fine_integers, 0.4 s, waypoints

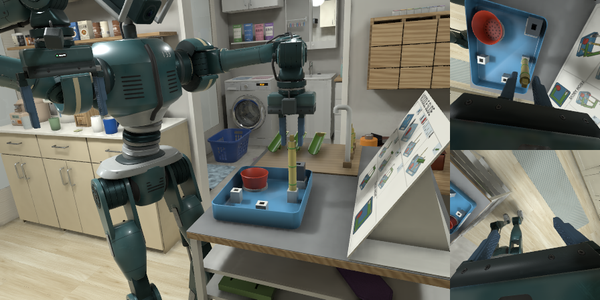R 369 -299 319, 0 0 -100, 0 -100 0, 110. L 504 172 176, -1 0 -100, 87 49 -1, 31. Base. Camera 1027 -459 423, -75 59 -31, 64 77 -8
36854,-29919,31853,-31412,25,-11,11000,50378,17183,17561,-15762,-27099,45,3085,0,0,0

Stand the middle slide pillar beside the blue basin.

36825,-29914,31865,-31412,24,-11,11000,49405,19157,20977,-15412,-27305,46,3085,-5,3,0
